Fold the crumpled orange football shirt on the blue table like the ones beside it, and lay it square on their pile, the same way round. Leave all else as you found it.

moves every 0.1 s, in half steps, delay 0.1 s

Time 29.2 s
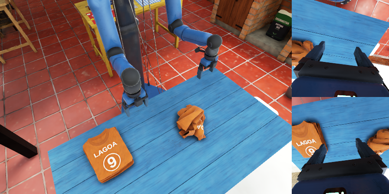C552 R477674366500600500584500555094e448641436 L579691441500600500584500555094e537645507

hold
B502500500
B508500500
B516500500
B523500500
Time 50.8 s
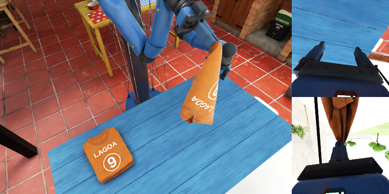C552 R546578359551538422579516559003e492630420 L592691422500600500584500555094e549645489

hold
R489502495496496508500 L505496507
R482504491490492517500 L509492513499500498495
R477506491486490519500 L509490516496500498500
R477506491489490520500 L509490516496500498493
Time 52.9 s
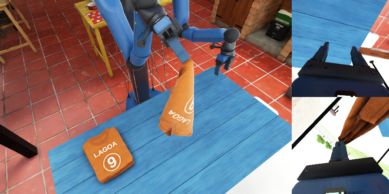C552 R524585349551543425521578559003e477635414 L602684437505600492584500555070e546647498

R479506490489488520500 L510492515
R478506489487488521500 L510492515497500499496
R477506491487490521500 L509490516497500499500
R477506491488490518500 L509492516499500498500
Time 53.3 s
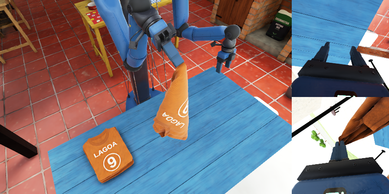C552 R519587347550544426502585552003e473636412 L604682441506599490584500555066e545647500

R477506491489490520500 L510492515499500498500
R479506490487490521500 L510492515498500497495
R478506489489490520500 L510490515
R476508490489490520500 L509490516497500499500
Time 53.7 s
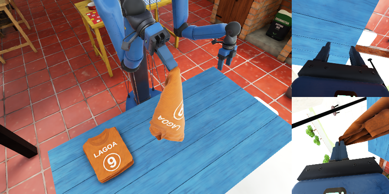C552 R515588345550545426487588545003e470637412 L606680444508599488584500555061e545647501

R477508491487488521500 L509492516497500499500
R477506491487490521500 L511492517498500497495
R479506490489490520500 L511492517
R480506492490490517500 L509492516497500499500
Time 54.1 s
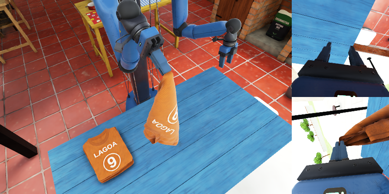C552 R509590342548546426468588534003e466637412 L609678447509599486584500555056e544647502

R487504495493494512500
L501498502
hold
hold
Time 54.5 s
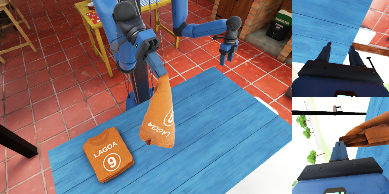C552 R507591341548547426460587529003e465638411 L609677449509598485584500554056e544647503

R500498500
hold
hold
hold
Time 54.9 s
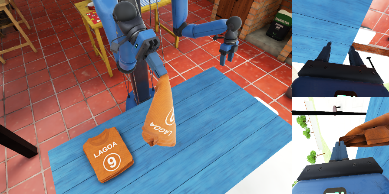C552 R507591341548547426460587529003e465637411 L609677449509598485584500554056e544647503

hold
hold
hold
hold
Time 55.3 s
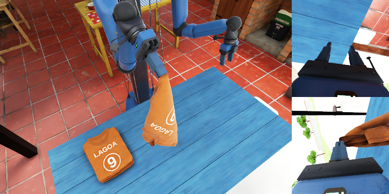C552 R507591341548547426460587529003e465637411 L609677449509598485584500554056e544647503

hold
hold
hold
hold
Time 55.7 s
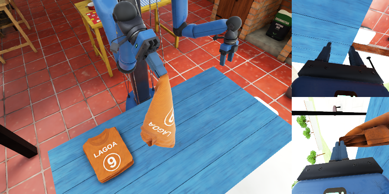C552 R507591341548547426460587529003e465637411 L609677449509598485584500554056e544647503

hold
hold
hold
hold
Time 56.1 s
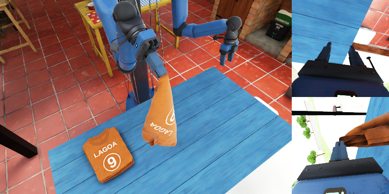C552 R507591341548547426460587530003e465637411 L609677449509598485584500554056e544647503

hold
hold
hold
hold
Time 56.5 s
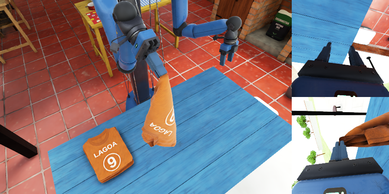C552 R507591341548547426460587530003e465637411 L609677449509598485584500554056e544647503

hold
hold
hold
hold
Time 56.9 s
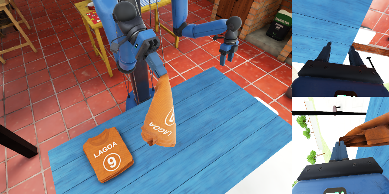C552 R507591341548547426460587530003e465637411 L609677449509598485584500554056e544647503

hold
hold
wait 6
R498506511500488500500
R496514522500476500500
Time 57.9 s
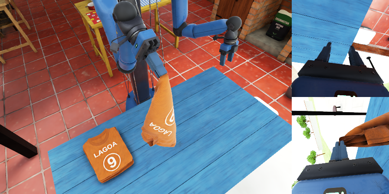C552 R507591341548547426460587530003e465637411 L609677449509598485584500554056e544647503

R495516528499472498500
R495512525499470498500
R495512525500470500500
R497514524500472500500
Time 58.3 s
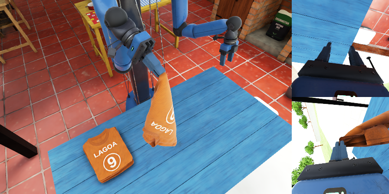C552 R506594347564546438455587519003e458640414 L609677449509598485584500554056e544647503

R499514523500472500500
R497512521500472500500
R496510519500472500500
R496510519500472500500
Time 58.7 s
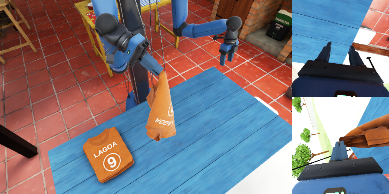C552 R505597351574546451452587511003e454641415 L609677449509598485584500554056e544647503

R498508518500472500500
R497508517500472500500
R499506516498472501500
R500506514500472500500
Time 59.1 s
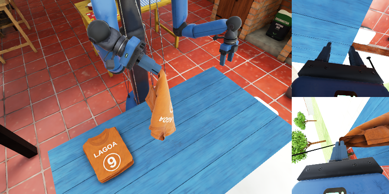C552 R505599355583546468451587500003e451641414 L609677449509598485584500554056e544647503

R499504513500472500500
R498502511500472500500
R498502511500472500500
R498500508500474500500
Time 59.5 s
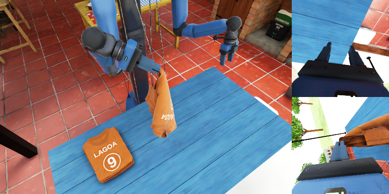C552 R505600358588547487452587490003e450639411 L609677449509598485584500554056e544647503

R499500506
R501500502500496500500
hold
hold
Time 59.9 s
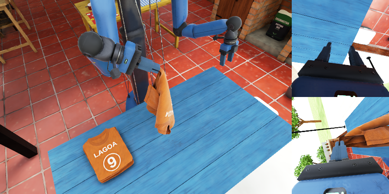C552 R504601359588546497454587484003e449638408 L609677449509598485584500554056e544647503

hold
hold
hold
hold
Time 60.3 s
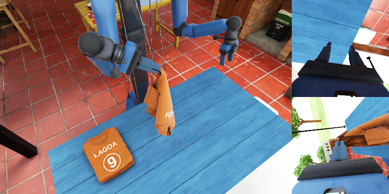C552 R505601359589546497454587484003e449638408 L609677449509598485584500554056e544647503

hold
hold
hold
hold
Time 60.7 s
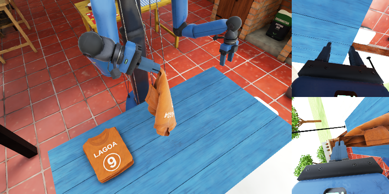C552 R505601359588546497454587484003e449638408 L609677449509598485584500554056e544647503

hold
hold
hold
hold
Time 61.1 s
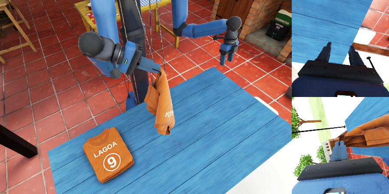C552 R505601359588546497454587484003e449638408 L609677449509598485584500554056e544647503

hold
hold
hold
hold
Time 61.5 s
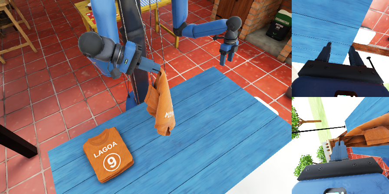C552 R505601359588546497454587484003e449638408 L609677449509598485584500554056e544647503

hold
hold
hold
hold
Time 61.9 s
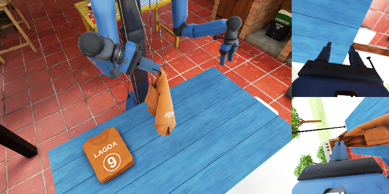C552 R505601359588546497454587484003e449638408 L609677449509598485584500554056e544647503

hold
hold
hold
hold
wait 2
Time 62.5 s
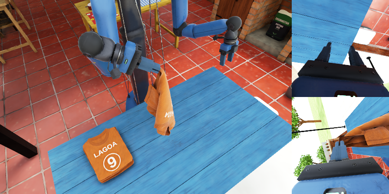C552 R505601359588546497454587484003e449638408 L609677449509598485584500554056e544647503

hold
hold
R502516503499498503500
R507532507499496506500
R513538508499496506500
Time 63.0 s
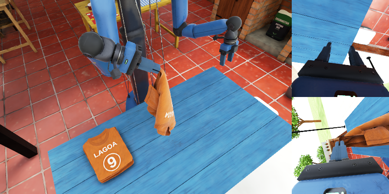C552 R505602359588547498453587484003e450638409 L609677449509598485584500554056e544647503

R513538508500498507500
R513540508500498507500
R516542509499496506500
R518542509501496504500
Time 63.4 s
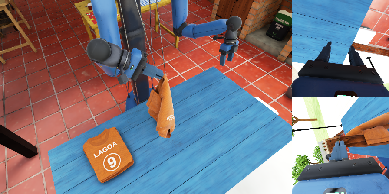C552 R508611361586552500449584482003e451641414 L609677449509598485584500554056e544647503

R520542511500498507500
R520542511500498507500
R523544513500498507500
R528546512498500508500
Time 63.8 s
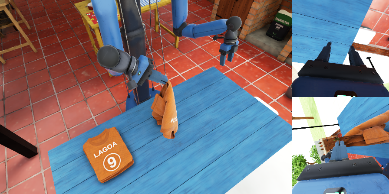C552 R512621363583556502446582481003e452643419 L609677449509598485584500554056e544647503

R530548516498500508500
R534550518500500507500
R537552518500498507500
R540550519500498507500
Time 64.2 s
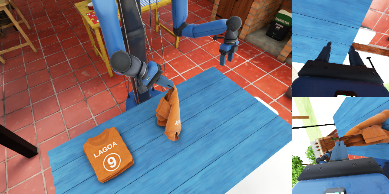C552 R519632367580561502441578481003e454645426 L609677449509598485584500554056e544647503

R542552519500500507500
R545552520497500507500
R546552522497500507500
R546552522500500507500
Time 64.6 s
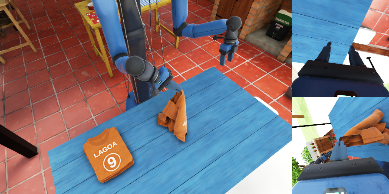C552 R528644371576565503437575480003e455646432 L609677449509598485584500554056e544647503

R546552522500500507500
R549552522500500507500
R549552522500498507500
R547552523498498508500
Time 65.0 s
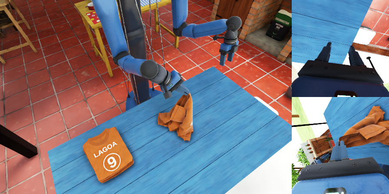C552 R541657376572570503432571480003e457646435 L609677449509598485584500554056e544647503

R546550522498500508500
R546548522500500507500
R546548522500500507500
R544546521500500507500
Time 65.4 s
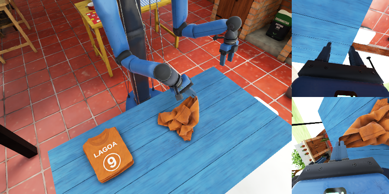C552 R550667381568574503429567479003e459646436 L609677449509598485584500554056e544647503

R542544519500498507500
R541542518499498506500
R541542518499500503500
R541540518499500503500
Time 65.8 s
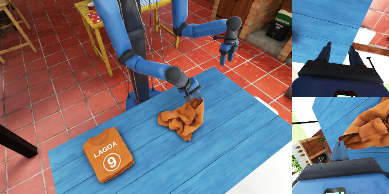C552 R560677385564577504425563478003e463645435 L609677449509598485584500554056e544647503

R540540519499500503500
R540540519
R542538519499500503500
R541538518
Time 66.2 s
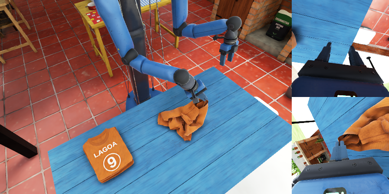C552 R569687389562578504424562478003e468644434 L609677449509598485584500554056e544647503

R540538519499500503500
R540538519
R541536518499500503500
R540536519
